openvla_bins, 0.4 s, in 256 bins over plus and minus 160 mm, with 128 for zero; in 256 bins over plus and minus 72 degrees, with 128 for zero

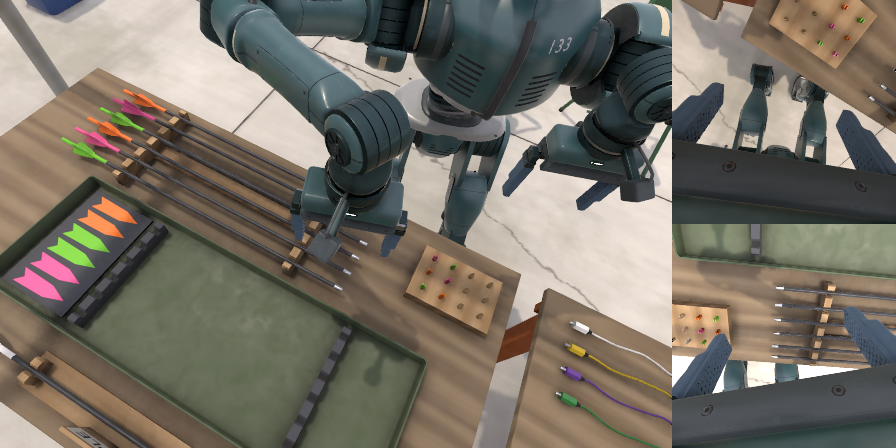R 10 21 512, -9 49 87, -98 -19 1, 110. L 332 -47 584, -9 49 87, -98 -19 1, 110. Base. Camera 1517, 9 -49 -87

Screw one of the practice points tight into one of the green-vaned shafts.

128 128 128 128 128 128 255 128 128 128 128 128 128 255 141 133 128
